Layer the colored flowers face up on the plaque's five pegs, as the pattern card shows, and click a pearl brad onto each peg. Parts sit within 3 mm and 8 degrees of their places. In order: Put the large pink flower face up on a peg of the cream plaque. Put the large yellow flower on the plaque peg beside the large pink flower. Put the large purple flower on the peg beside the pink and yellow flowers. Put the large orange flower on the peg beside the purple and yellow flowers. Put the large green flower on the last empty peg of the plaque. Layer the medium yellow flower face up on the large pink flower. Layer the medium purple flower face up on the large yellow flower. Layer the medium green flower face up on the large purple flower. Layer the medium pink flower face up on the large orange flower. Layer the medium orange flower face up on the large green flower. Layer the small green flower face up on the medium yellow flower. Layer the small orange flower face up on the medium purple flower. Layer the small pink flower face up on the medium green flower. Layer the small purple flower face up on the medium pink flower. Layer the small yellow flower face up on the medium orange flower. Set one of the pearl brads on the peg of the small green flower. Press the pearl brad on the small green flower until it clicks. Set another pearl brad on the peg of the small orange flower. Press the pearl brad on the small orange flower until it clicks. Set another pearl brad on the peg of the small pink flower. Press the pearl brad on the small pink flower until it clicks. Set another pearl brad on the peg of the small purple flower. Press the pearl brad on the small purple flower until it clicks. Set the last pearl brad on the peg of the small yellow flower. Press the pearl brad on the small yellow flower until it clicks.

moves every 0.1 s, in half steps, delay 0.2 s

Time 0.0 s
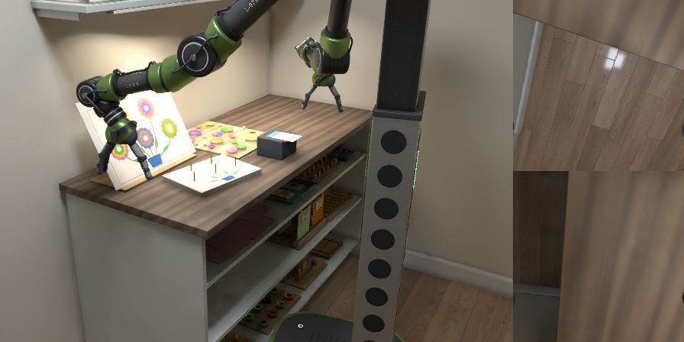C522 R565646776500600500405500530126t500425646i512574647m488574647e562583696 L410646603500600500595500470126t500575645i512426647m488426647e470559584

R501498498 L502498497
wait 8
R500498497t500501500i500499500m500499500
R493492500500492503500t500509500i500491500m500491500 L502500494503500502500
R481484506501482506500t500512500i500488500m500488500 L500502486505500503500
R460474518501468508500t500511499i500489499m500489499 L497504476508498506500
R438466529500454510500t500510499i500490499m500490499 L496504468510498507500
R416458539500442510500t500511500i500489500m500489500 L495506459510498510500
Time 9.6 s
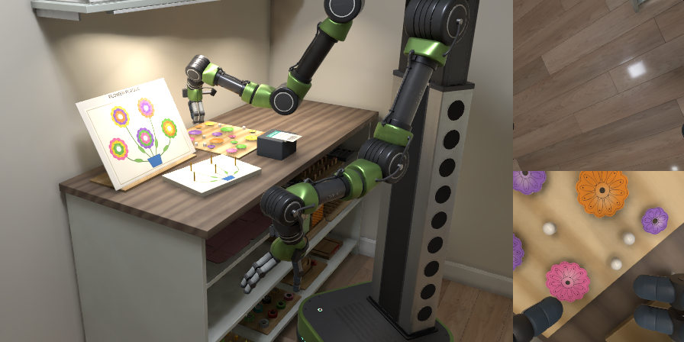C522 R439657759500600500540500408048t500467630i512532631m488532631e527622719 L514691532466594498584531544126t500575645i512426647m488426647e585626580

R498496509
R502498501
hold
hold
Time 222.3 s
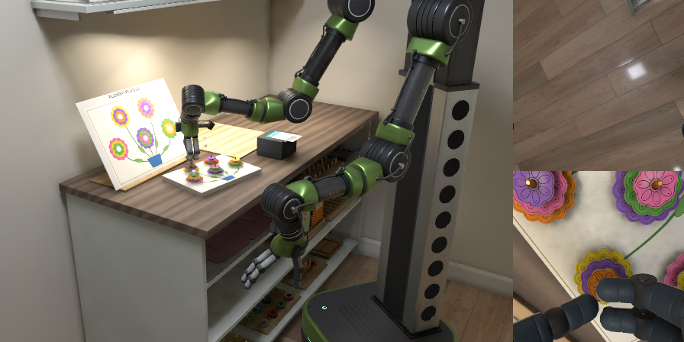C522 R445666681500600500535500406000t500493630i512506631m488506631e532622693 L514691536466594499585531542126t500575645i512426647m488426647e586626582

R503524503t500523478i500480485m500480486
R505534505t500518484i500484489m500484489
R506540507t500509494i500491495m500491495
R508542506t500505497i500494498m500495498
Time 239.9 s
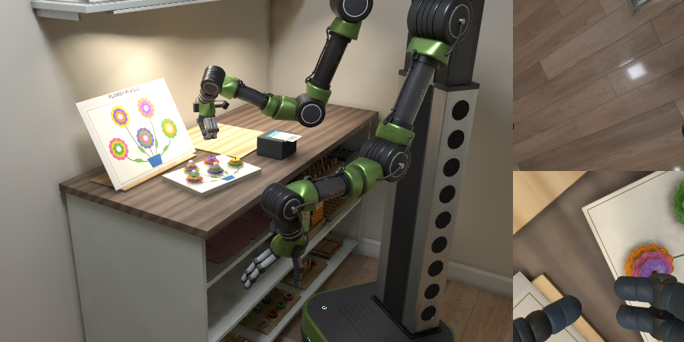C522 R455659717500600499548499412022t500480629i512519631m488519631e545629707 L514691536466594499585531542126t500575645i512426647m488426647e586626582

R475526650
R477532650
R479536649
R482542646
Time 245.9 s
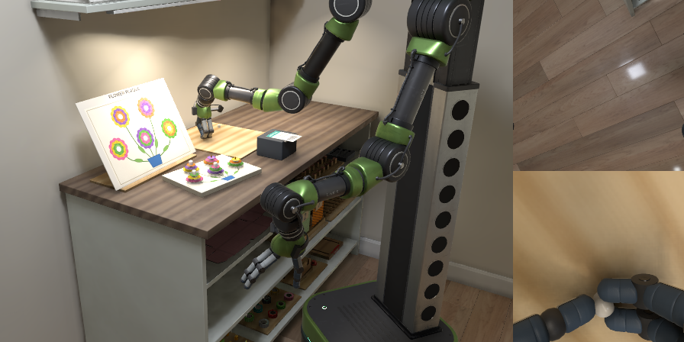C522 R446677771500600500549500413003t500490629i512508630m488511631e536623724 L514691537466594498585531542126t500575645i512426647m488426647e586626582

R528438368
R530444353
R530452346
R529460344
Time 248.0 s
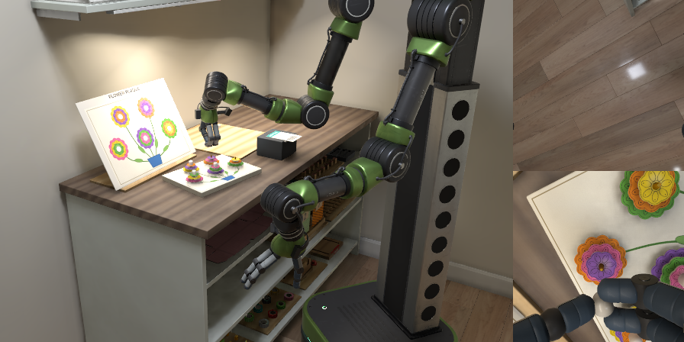C522 R460661697500600500549500413003t500489629i512508630m488510631e549630701 L514691536466594499585531542126t500575645i512426647m488426647e586626582

R507534504498500499500
R505528503
R502522501
R502518501
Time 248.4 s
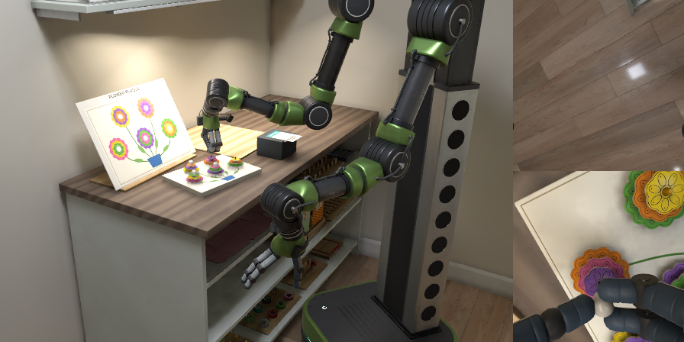C522 R461667698501600499549499413003t500489629i512508630m488510631e551630702 L514691536466594499585531542126t500575645i512426647m488426647e586626582

R502516501
R502512501
R501508502
R500504500
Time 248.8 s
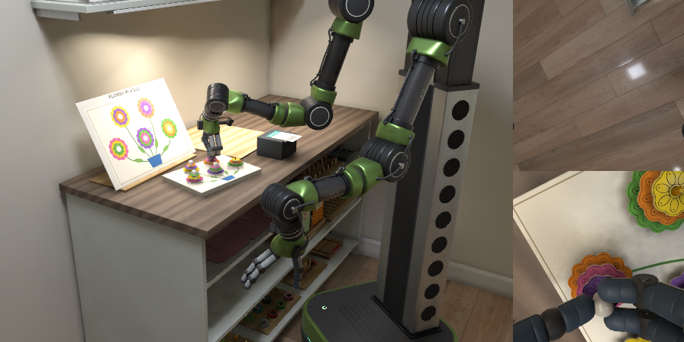C522 R461670698501600499549499413003t500489629i512508630m488510631e552630702 L514691536466594499585531542126t500575645i512426647m488426647e586626582

hold
hold
hold
hold
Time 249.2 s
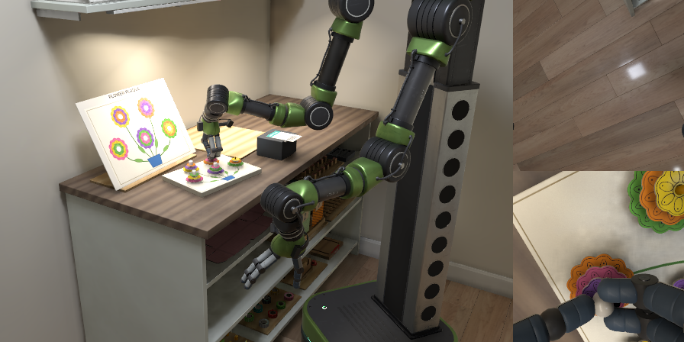C522 R461671698501600499549499413003t500489629i512508630m488510631e552630702 L514691536466594499585531542126t500575645i512426647m488426647e586626582

hold
R501500502
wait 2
R501498502502500501500t500502499i500499500m500498499
Rt500499500i500499500m500499500
R502496501t500498500i500501500m500501500
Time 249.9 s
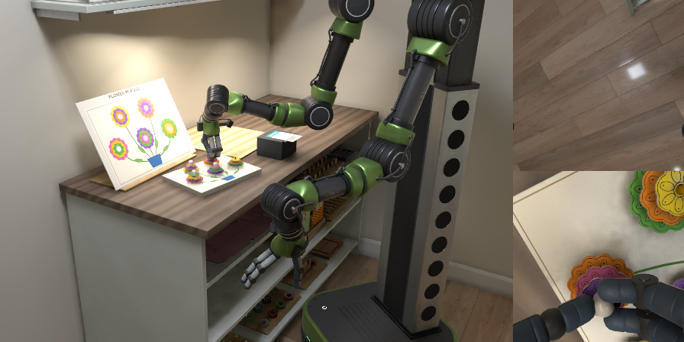C522 R461671698501600499549499413003t500489629i512508630m488510631e552630702 L514691536466594499585531542126t500575645i512426647m488426647e586626582

R501490502t500497500i500503500m500503500
R501478504t500497500i500504500m500504500
R500470506
R500474506i500503500
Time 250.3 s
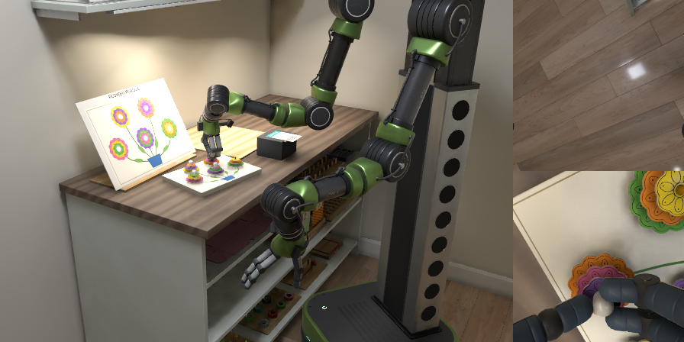C522 R461670698500600500549500413008t500487629i512510631m488513631e552630702 L514691536466594499585531542126t500575645i512426647m488426647e586626582

R501484504
Rm500500499
Ri500501500
hold
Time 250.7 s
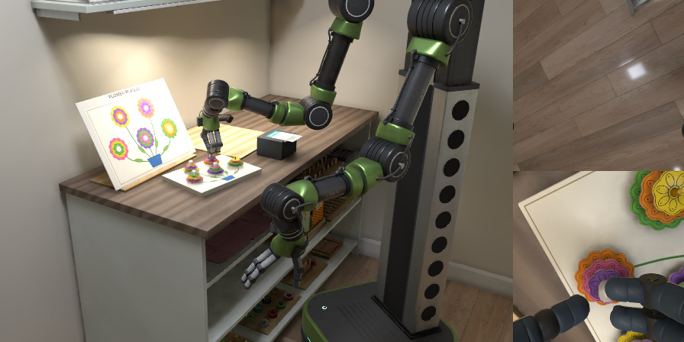C522 R461666699500600500549500413012t500485629i512514631m488515631e551630702 L514691536466594499585531542126t500575645i512426647m488426647e586626582

hold
Rt500505500i500495500m500495500
hold
Rt500505500i500495500m500495500
Rt500505500i500495500m500495500
Rt500505500i500495500m500495500
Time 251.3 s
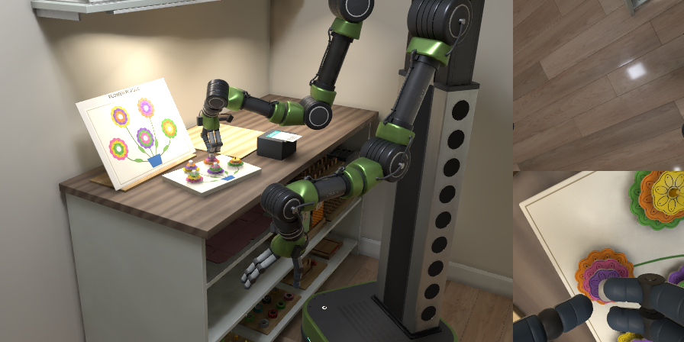C522 R461666698500600500549500413005t500489629i512510631m488511630e551630702 L514691536466594499585531542126t500575645i512426647m488426647e586626582

Ri500495500m500495500
R502504499t500503498i500497498m500498499
R502512499t500512491i500490493m500491494
R502524499t500520482i500483488m500484489
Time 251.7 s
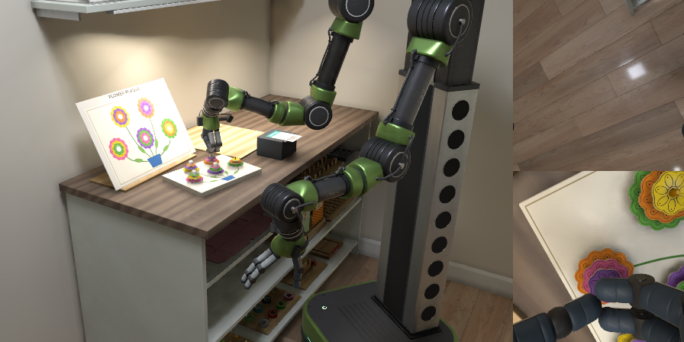C522 R461666698500600500549500413000t500494629i512505631m488506631e551630702 L514691536466594499585531542126t500575645i512426647m488426647e586626582

R504534501t500521480i500482487m500482487
R505538503t500513490i500488493m500488493
R507540504t500506497i500493498m500494498
R509542504i500494498
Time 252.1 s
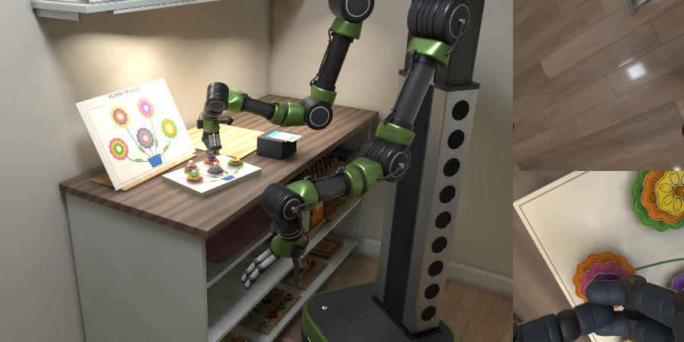C522 R460669698500600500549500413000t500502622i512500626m488500626e552630702 L514691536466594499585531542126t500575645i512426647m488426647e586626582

R509542502t500511492i500488493m500489494
R511542501t500514488i500485490m500486490
R511542501501500498500t500514489m500486491
R510520499t500513492i500487492m500487493
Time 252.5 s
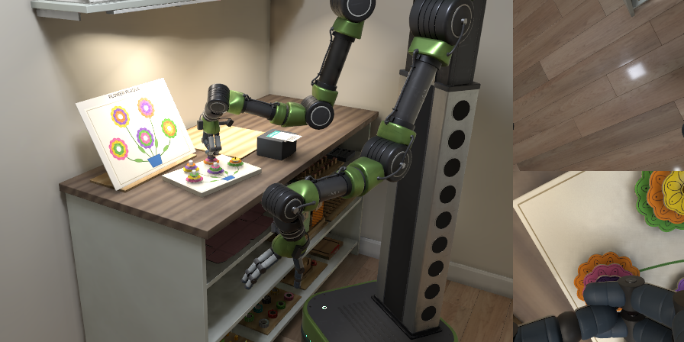C522 R460670699499600500549500413000t500503619i512499625m488499625e552630703 L515691536466594499585531542126t500575645i512426647m488426647e586625582

R506484498t500512494i500488494m500488495
R503466497t500513493
R503466497t500508498i500493496m500493497
Rt500490510i500507504m500506505
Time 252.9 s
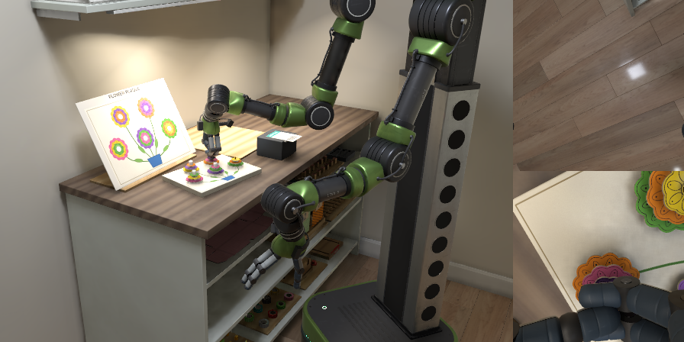C522 R460670698500600500548500413000t500505619i512497626m488498625e551631702 L514691536466594499585531542126t500575645i512426647m488426647e586626582

hold
Rt500490508
hold
hold
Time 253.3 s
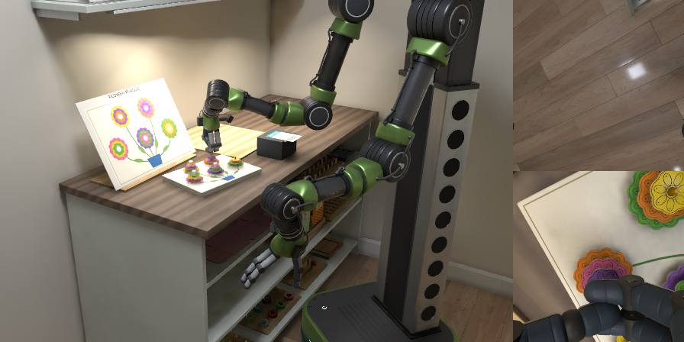C522 R461666698500600500549500413000t500504622i512500629m488500629e551630702 L514691536466594499585531542126t500575645i512426647m488426647e587626582

hold
hold
R501500502
Rt500490507m500504502
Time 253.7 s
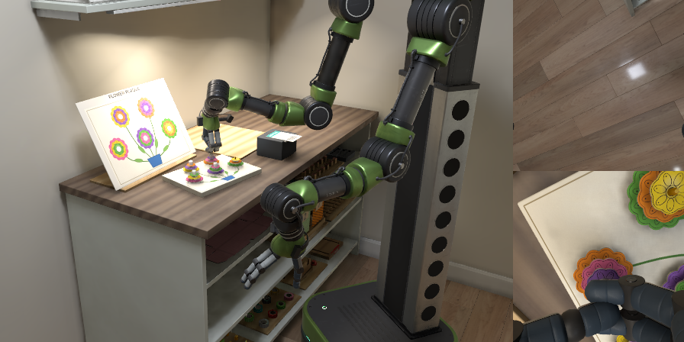C522 R461666698500600500549500413000t500504622i512500629m488500629e551630702 L514691536466594499585531542126t500575645i512426647m488426647e586626582

Ri500505502
Rm500505502
hold
Rt500490506
Rt500489506
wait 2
Rm500506503
R501494502i500506503
R503480510500502500500t500486507i500510503m500510504
R503466524500504500500t500479507i500517503m500516504
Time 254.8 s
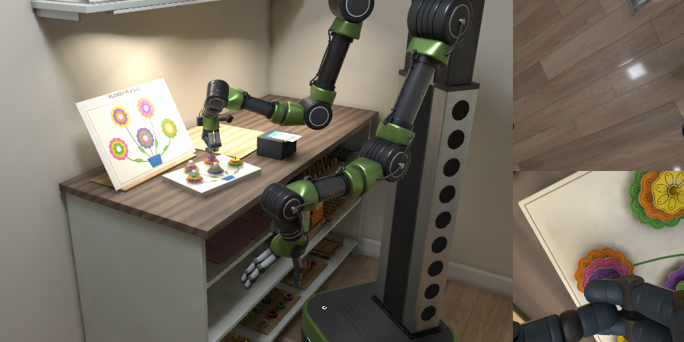C522 R460667698500600500549500413000t500503622i512500629m488500629e551630702 L514691536466594499585531542126t500575645i512426647m488426647e586626582

R502460558500506500500t500476506i500520503m500520503
R498464590500508500500
R497472623500508500500t500492501
R496480642500508500500t500498501m500502500
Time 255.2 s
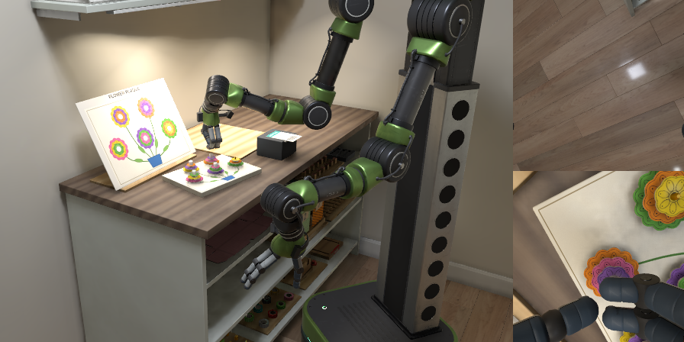C522 R460662703500600500547500412015t500483628i512515632m488515632e550630704 L514691536466594499585531542126t500575645i512426647m488426647e586626582

R497488652500506500500
R498496656
R500502656500504500500i500499499
R500506656t500501500m500499499
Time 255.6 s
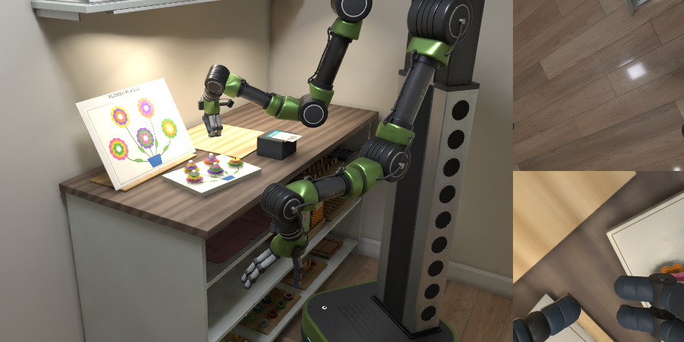C522 R459658727500600500543500410023t500479628i512519632m488519632e549630710 L514691536466594499585531542126t500575645i512426647m488426647e586626582

R499510654t500501501
R501514653t500501501m500499499
R501518653
R501522653
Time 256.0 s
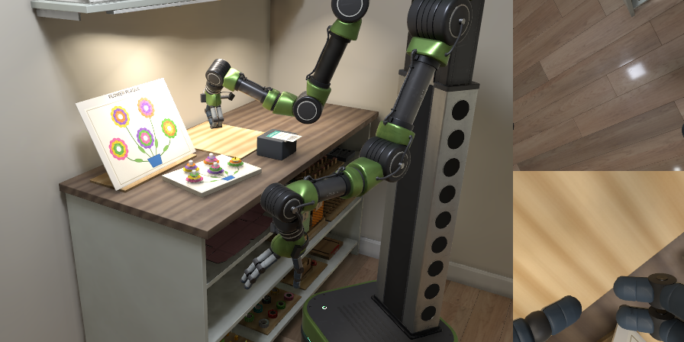C522 R459660752501600499542499409022t500480629i512519631m488519631e545628717 L514691536466594499585531542126t500575645i512426647m488426647e586626582

R501526653502498501500
R503530653502496501500
R504534650502494501500
R503538646502494501500
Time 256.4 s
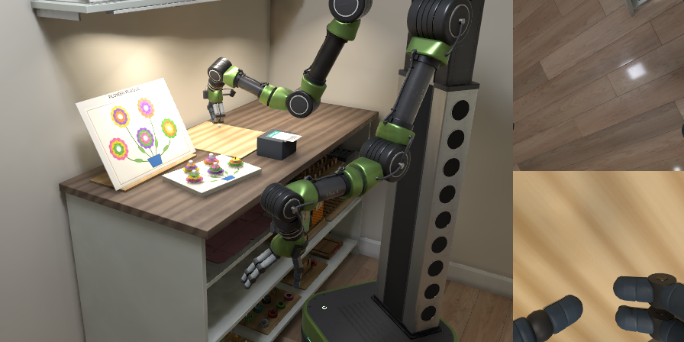C522 R458664778501600499542499409021t500481629i512519631m488519631e541625727 L514691537466594499585531542126t500575645i512426647m488426647e586626582

R504540634502494501500
R503538615501494502500
R503534586501492502500
R504526559
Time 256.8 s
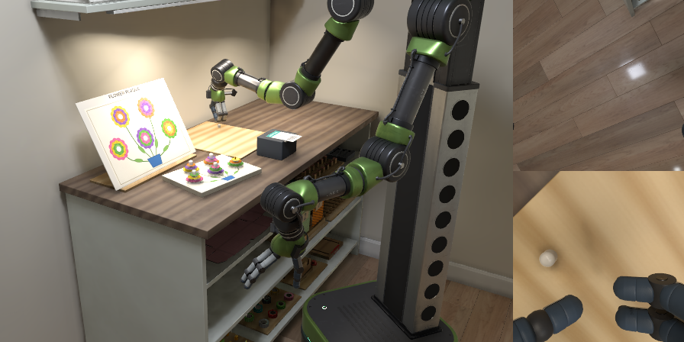C522 R459671802501600500545499411021t500481629i512519631m488518631e536620738 L514691537466594499585531542126t500575645i512426647m488426647e586626582

R504516530
R503504512502498501500
R502500501
hold
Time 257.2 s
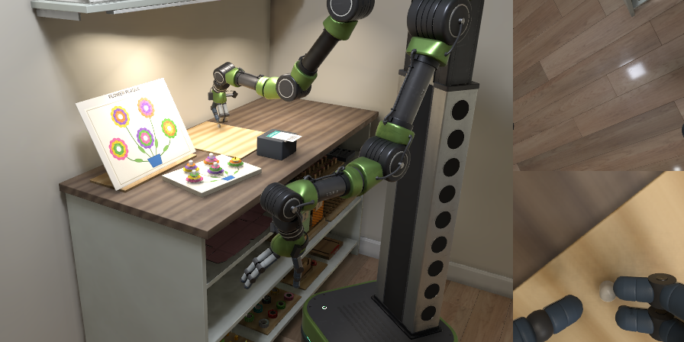C522 R459675812500600499548499412021t500481629i512519631m488518631e534617742 L514691537466594498585531542126t500575645i512426647m488426647e586626582

hold
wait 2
R503496497
hold
hold
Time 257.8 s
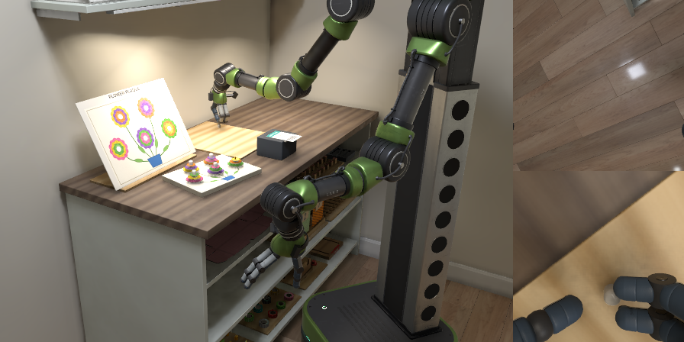C522 R459675812500600500548500412021t500481629i512519631m488518631e535617742 L514691537466594498585531542126t500575645i512426647m488426647e586626582

hold
R503498497
R502506491
R498514484
R498522484
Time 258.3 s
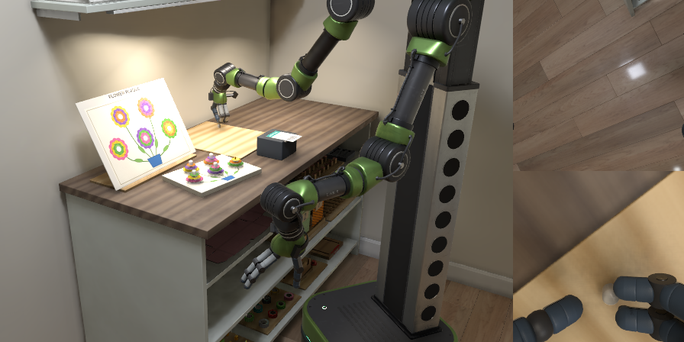C522 R459675812500600500548500412021t500481629i512519631m488518631e535617742 L514691537466594498585531542126t500575645i512426647m488426647e586626582

R499522490
R501518496
R502512499
hold
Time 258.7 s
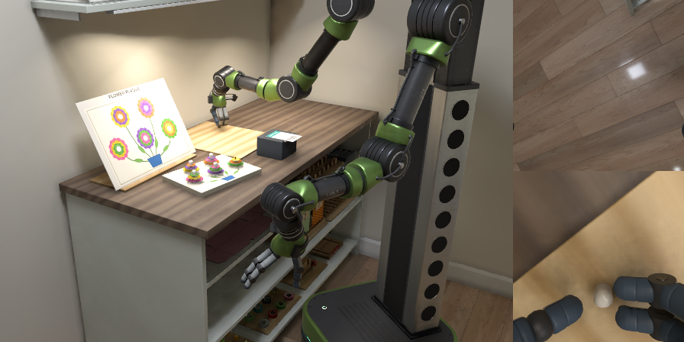C522 R458679810500600500548500412021t500481629i512519631m488518631e535618741 L514691537466594498585531542126t500575645i512426647m488426647e586626582

hold
hold
Rt500504500i500495500m500496500
Rt500505500m500495500
Rt500505500i500494500m500495500
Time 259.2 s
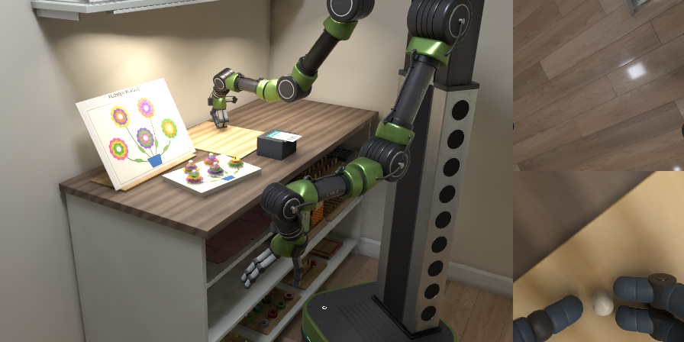C522 R458680810500600500548500412021t500481629i512518631m488518631e535618741 L514691537466594498585531542126t500575645i512426647m488426647e586626582

Rt500505500i500494500m500495500
Rt500505500i500494499m500495500
Rt500505500i500494499m500495500
Rt500499500i500494500m500499500
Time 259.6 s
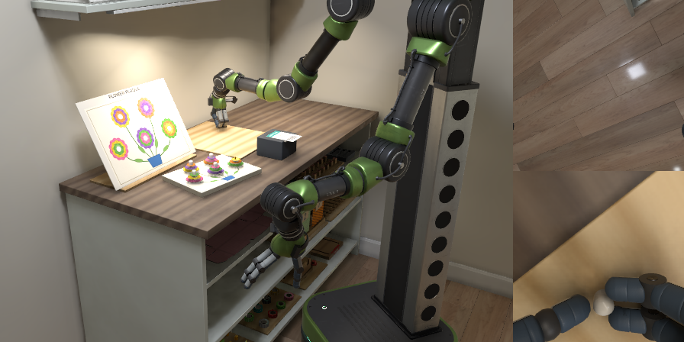C522 R458680810500600500548500412008t500487629i512511631m488512631e535618741 L514691537466594498585531542126t500575645i512426647m488426647e586626582

Rt500501499i500499499m500499499
Rt500504497i500499498m500497498
Rt500506497
Rt500504498
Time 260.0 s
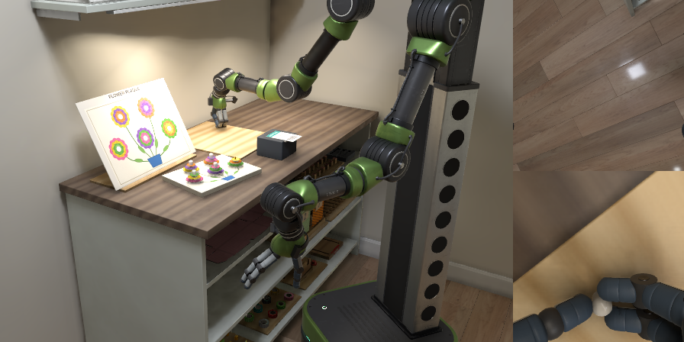C522 R458680810500600500548500412005t500488630i512508631m488511631e535618741 L514691537466594498585531542126t500575645i512426647m488426647e586626582

R502498499
Ri500498499
hold
hold
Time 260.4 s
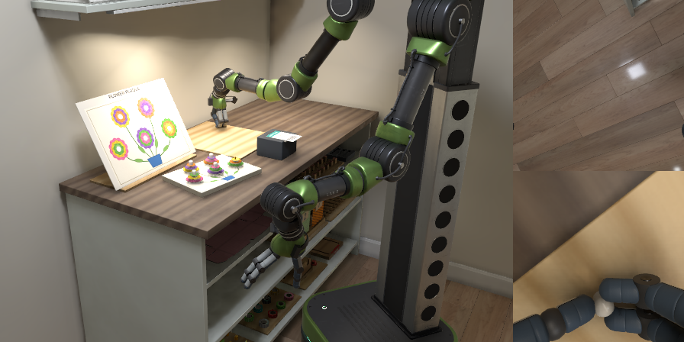C522 R458680810500600500548500412004t500489629i512509630m488511631e535618741 L514691537466594498585531542126t500575645i512426647m488426647e586626582

R505480495
R506462484
R512450453i500497499m500497498
R519448418
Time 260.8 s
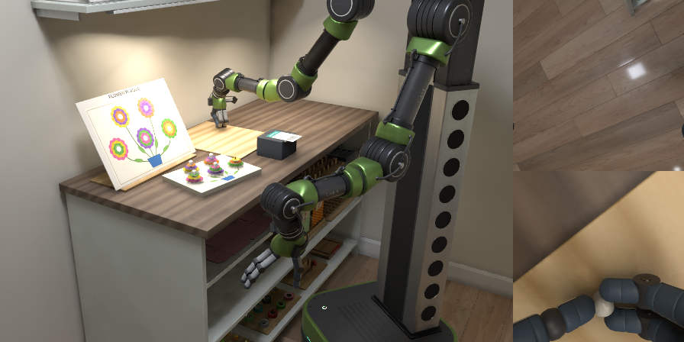C522 R458679810500600500548500412004t500489629i512509630m488511631e535618740 L514691537466594498585531542126t500575645i512426647m488426647e586626582

R527452382499498498500
R532454360t500503498m500496498
R533458350
R534464345t500504498
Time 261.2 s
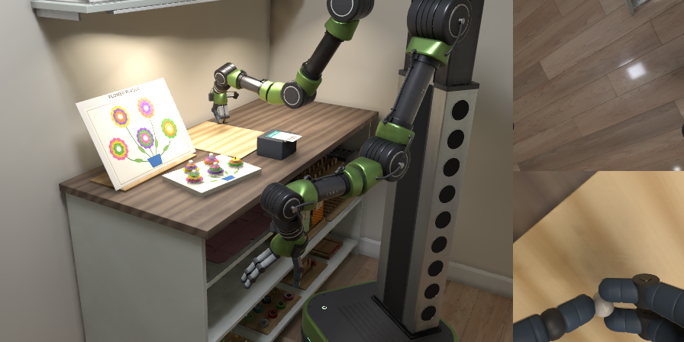C522 R461671796500600501549501413003t500489629i512509630m488511630e542625730 L514691537466594498585531542126t500575645i512426647m488426647e586626582

R533468343
R533470341
R533472341
R533474341
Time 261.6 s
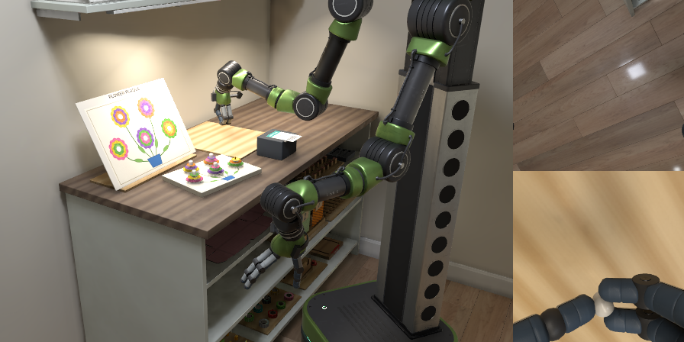C522 R467665771500600501549501413003t500490629i512509630m488510630e553630718 L514691537466594498585531542126t500575645i512426647m488426647e586626582

R533478341
R532480340
R530482340
R530484340
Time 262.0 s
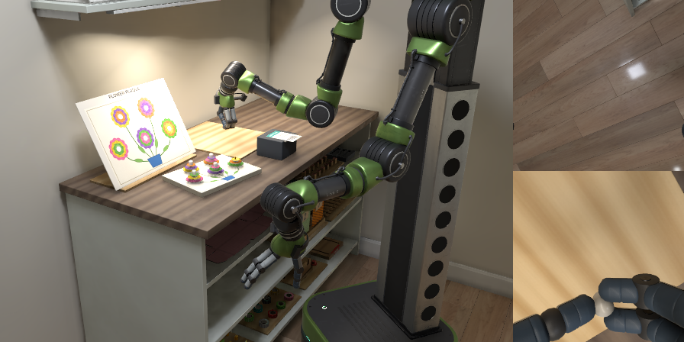C522 R472661744500600501549501413003t500490629i512509630m488510630e562633711 L514691536466594499585531542126t500575645i512426647m488426647e586626582

R528486341
R529490343
R526494354
R522500369
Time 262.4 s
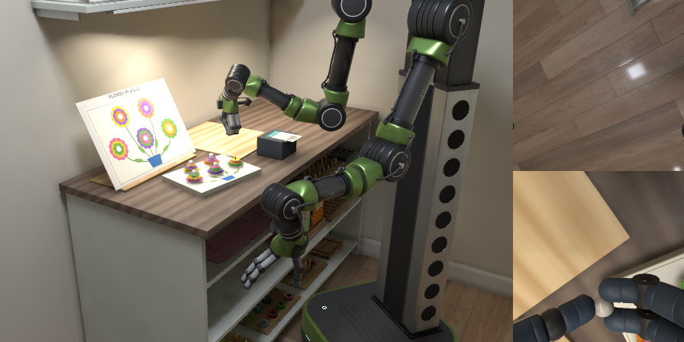C522 R477658718500600501549501413003t500490629i512509630m488510630e566633707 L514691536466594499585531542126t500575645i512426647m488426647e586626582

R518506400
R511510428
R508510460498502501500
hold
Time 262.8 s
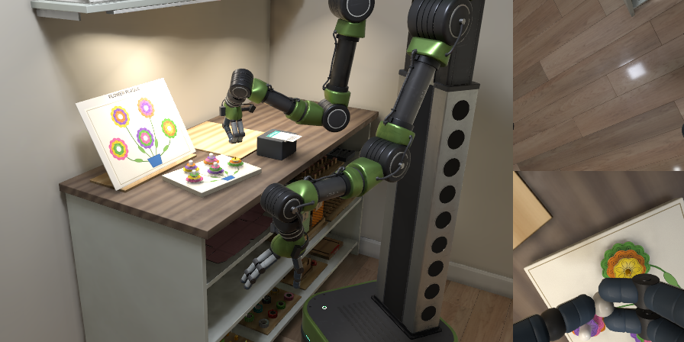C522 R480658697500600501549501413003t500490629i512509630m488510630e566633705 L514691536466594499585531542126t500575645i512426647m488426647e586626582

R503502495
hold
hold
hold
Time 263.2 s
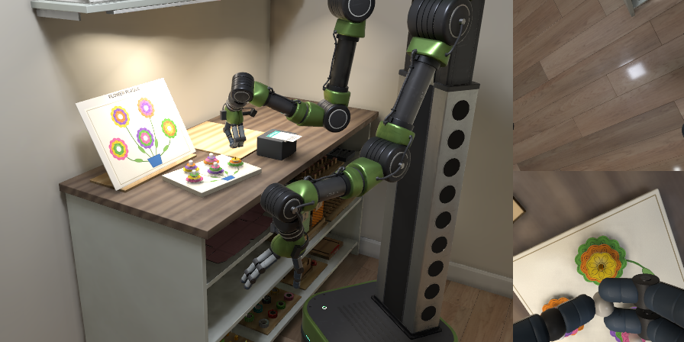C522 R481659694500600500548500412003t500490629i512509630m488510630e566633705 L514691536466594499585531542126t500575645i512426647m488426647e586626582

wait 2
R501500502
R499500504
hold
R501498502
Rt500503499i500496498
hold
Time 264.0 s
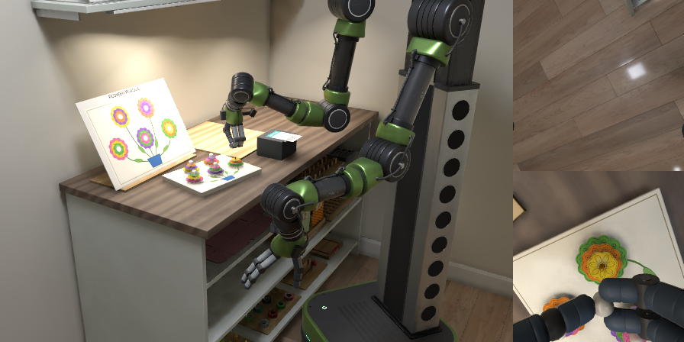C522 R481659694500600500548500412003t500490629i512509630m488510630e566633705 L514691536466594499585531542126t500575645i512426647m488426647e586626582

hold
R507516502498500499500
R512532505
R512542507497500497500
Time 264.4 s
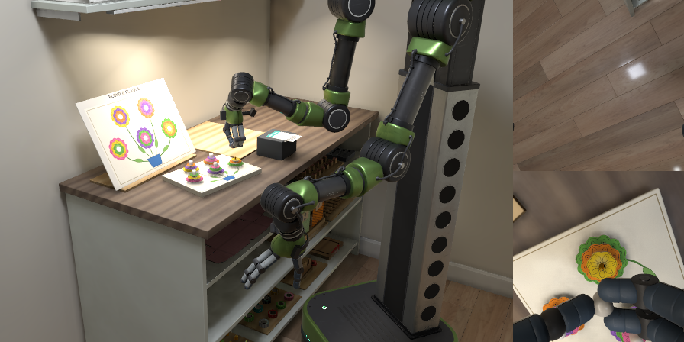C522 R481660694500600500548500412003t500489629i512508630m488510630e566633705 L514691536466594499585531542126t500575645i512426647m488426647e586626582

R510538506497500497500
R505532503
R504524501
R502520501
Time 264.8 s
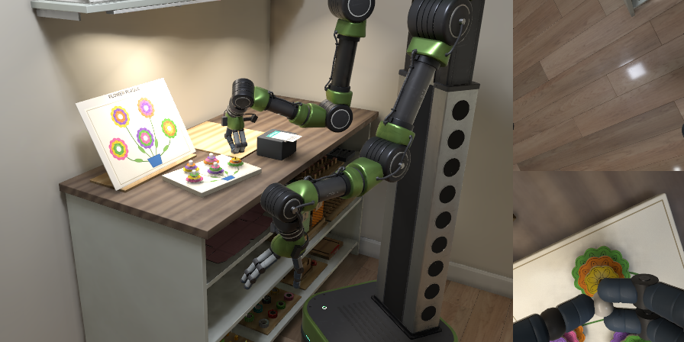C522 R482666694502600498548497412003t500489629i512508630m488510630e569634706 L514691536466594499585531542126t500575645i512426647m488426647e586626582

R502518501
R502516501
R502512501
hold
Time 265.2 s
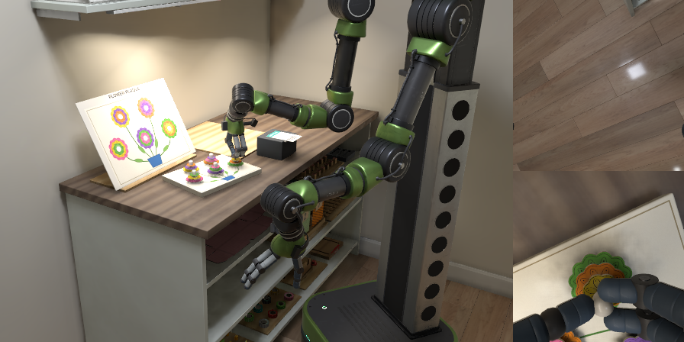C522 R482670695502600498548497412003t500489629i512508630m488510630e570634706 L514691536466594499585531542126t500575645i512426647m488426647e586626582

hold
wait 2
R502498499502500501500t500502499i500499499m500498499
R502498499504500505500t500501500i500499500m500499500
R502496499t500498500i500501500m500502500
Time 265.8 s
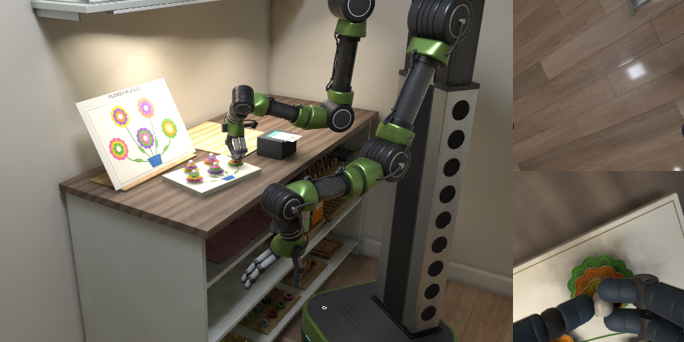C522 R482671695502600498548497412003t500489629i512508630m488510630e570634706 L514691536466594499585531542126t500575645i512426647m488426647e586626582

R501492502t500497500i500503500m500503500
R499480502t500496500i500504500m500504500
R497470505m500503500
R497474505t500499500i500503500m500501500
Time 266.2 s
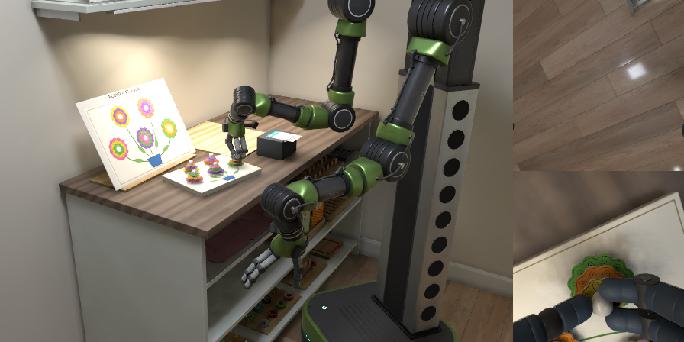C522 R482670694500600500548500412008t500486630i512510630m488513631e571634706 L514691536466594499585531542126t500575645i512426647m488426647e586626582

hold
hold
Ri500501500
hold
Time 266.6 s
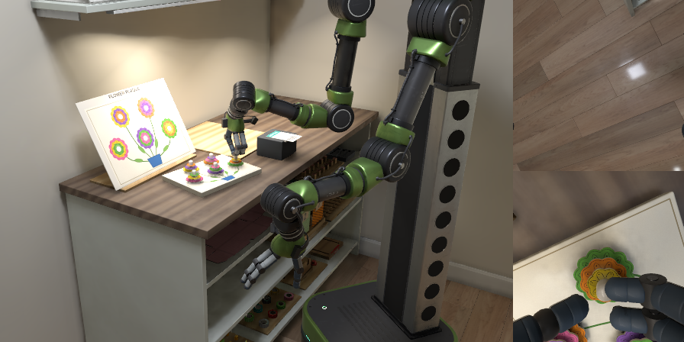C522 R482666695500600500548500412013t500485630i512514631m488514631e570634706 L514691536466594499585531542126t500575645i512426647m488426647e586626582

hold
Rt500505500i500495500m500495500
hold
Rt500505500i500495500m500495500
Rt500505500i500495500m500495500
Rt500505500i500495500m500495500
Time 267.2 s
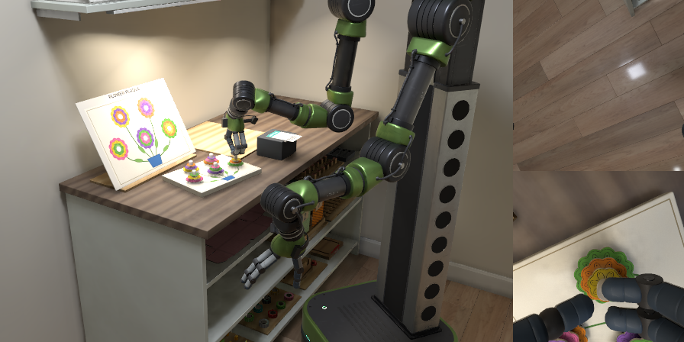C522 R482666695500600500548500412004t500489630i512510631m488510631e570634706 L514691536466594499585531542126t500575645i512426647m488426647e586626582

R502498501t500501500i500499500m500499500
R502502501t500508495i500494497m500494497
R502510501t500517486i500487491m500487491
R502522501t500523477i500480485m500480485
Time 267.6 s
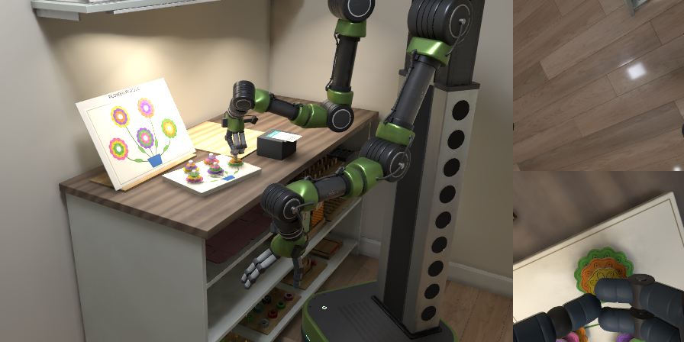C522 R482666695500600500548500412000t500494629i512506630m488506630e570634706 L514691536466594499585531542126t500575645i512426647m488426647e586626582

R505532503t500518484i500484489m500484489
R507536504t500509494i500491495m500491495
R507534504t500505498i500495499m500495499
R507538504t500503499i500496499m500496499
